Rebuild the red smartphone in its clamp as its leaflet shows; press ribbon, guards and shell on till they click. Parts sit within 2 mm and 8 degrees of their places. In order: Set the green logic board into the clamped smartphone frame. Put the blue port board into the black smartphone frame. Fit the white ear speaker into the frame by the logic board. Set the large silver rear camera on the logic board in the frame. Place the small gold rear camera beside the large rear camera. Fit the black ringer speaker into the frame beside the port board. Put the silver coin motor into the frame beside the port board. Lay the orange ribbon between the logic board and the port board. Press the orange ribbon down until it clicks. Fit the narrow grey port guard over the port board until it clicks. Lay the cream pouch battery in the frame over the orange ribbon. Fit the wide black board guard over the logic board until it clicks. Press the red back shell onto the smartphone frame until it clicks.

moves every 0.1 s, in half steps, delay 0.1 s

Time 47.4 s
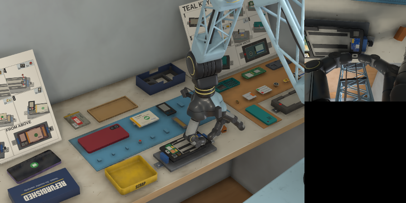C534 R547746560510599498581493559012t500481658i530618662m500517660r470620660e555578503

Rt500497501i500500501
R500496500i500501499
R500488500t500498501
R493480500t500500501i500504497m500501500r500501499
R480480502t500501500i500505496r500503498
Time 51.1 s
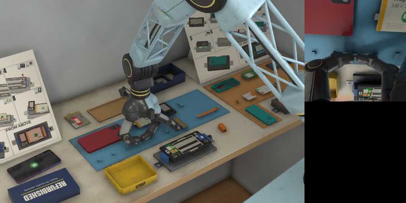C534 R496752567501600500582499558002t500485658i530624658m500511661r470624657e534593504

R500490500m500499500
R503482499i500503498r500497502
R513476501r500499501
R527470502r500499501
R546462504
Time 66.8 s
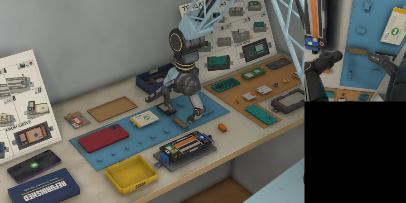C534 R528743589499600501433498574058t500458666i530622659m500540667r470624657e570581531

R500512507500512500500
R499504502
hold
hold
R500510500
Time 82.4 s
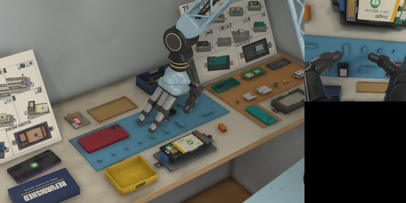C534 R524739586499600499425499434058t500458666i530623658m500540668r470622659e584581539

R487500550501418498500
R484500551502418501500
R485500549502418501500e519530543
R487502550502418501500
R485506549500418500500
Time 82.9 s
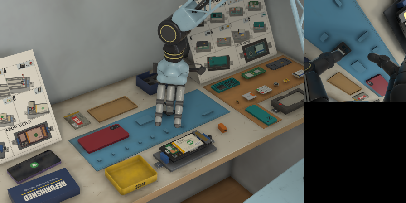C534 R521739599500600499494499400058t500458666i530623658m500540668r470622659e590589552

R486514548501424498500
R489526542502432501500
R489530531502448501500
R495526520502466501500
R496516511502480501500
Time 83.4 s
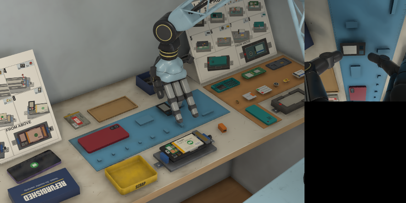C534 R517745610501600499553499415058t500458666i530623658m500540668r470622659e594601565

hold
hold
hold
R499512497
R499522497
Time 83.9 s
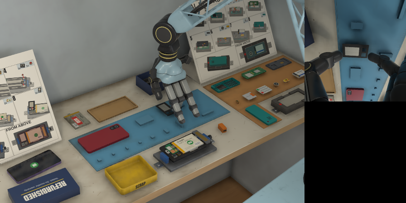C534 R517746611500600500558500419058t500458666i530623658m500540668r470622659e595603567

R498522499
R500516500
R500508500
hold
hold
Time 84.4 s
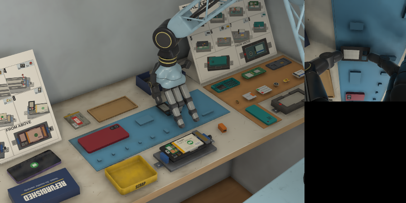C534 R517750611501600500558499419058t500458666i530623658m500540668r470622659e593605569

Rt500501500i500501499m500498500r500503498
Rt500503499i500499501m500496499r500500499
Ri500497503r500497502
Ri500496503r500493506
Ri500496503r500494505
Ri500496503r500492506
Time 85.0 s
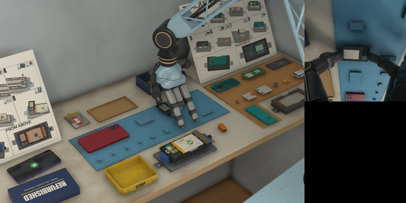C534 R517751611501600500558499419056t500459665i530620661m500539667r470620661e593605569

Ri500494504r500495503
Rm500497499r500496503
R500500500t500501500i500495503m500497499
R500492500
R499484497
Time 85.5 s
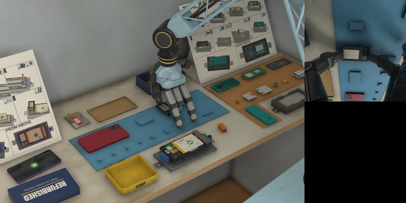C534 R517750611501600500558499419054t500461664i530612666m500538667r470612667e593605569

R501476487t500501499i500499501r500499500
R501470470
R503462446
R506458422
R506468402t500502499
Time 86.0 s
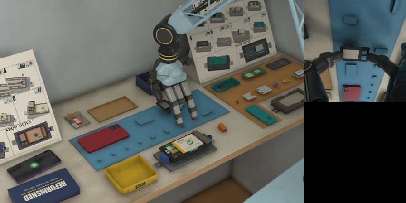C534 R517744604500600500558500418054t500460664i530610668m500537666r470610668e595598563

R504484389
R505496385
R506498383
R507500384
R506502386
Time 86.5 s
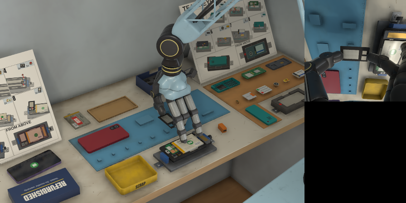C534 R519739575500600501558500418054t500460664i530610668m500538666r470610667e593585548

R506504397
R505506412
R502512437
R503516460
R501512482
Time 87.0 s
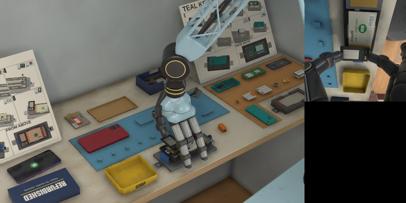C534 R520741550501600501558500418054t500460664i530610668m500538666r470610667e589579537

hold
R500500500
hold
hold
R500502500
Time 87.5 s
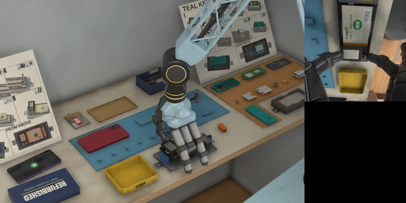C534 R520742548501600500558500418054t500460664i530610668m500538666r470610667e588579537

R500506500
R500508500
R500506500
hold
hold
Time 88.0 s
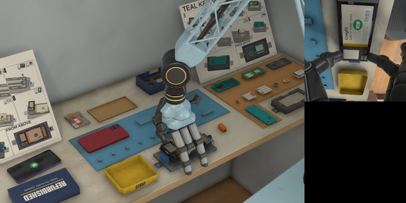C534 R520743548501600500558499419054t500460664i530610668m500538666r470610667e587580538

hold
R500506500
R500510500
R500514500
R500518500
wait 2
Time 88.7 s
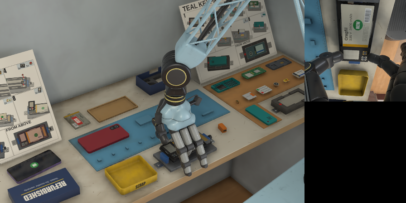C534 R520744548501600500558500418055t500460663i530610668m500539665r470610667e586580538

R500504500
R501494498
R501494498t500502500m500496499
hold
R500498500
hold
Rt500502499m500497499
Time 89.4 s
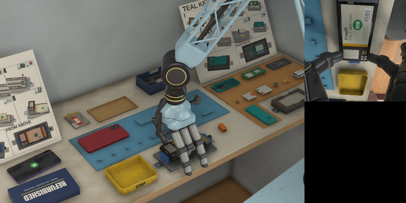C534 R520744547501600500558500419054t500460663i530610668m500538666r470610667e586580538

Rt500501500m500499500
Rt500499500m500500501
Rt500499501m500501501
Rt500499502m500502502
Rt500497504i500506496m500502503r500506496
Rt500498503i500510493m500502502r500510493
Ri500511492r500510493
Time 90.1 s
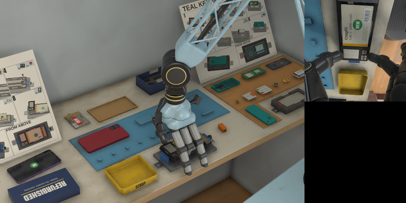C534 R520743547501600500558500419058t500458666i530612667m500540668r470612667e587580538

R500498500i500507494r500507494
R500492500t500502499r500504497
R499484502t500500499i500502498
R490480506i500503497r500501499
R475480511t500499500i500503497r500501499
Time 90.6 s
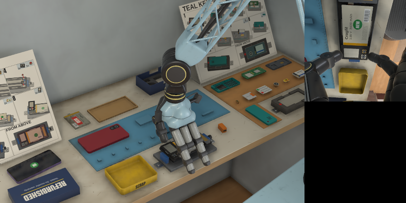C534 R520742548501600500558500418059t500458667i530619662m500540669r470624658e588579537

R454488519i500503497
R435496529i500503497r500504496
R416500537i500506494
R405500540i500507494
R400500541
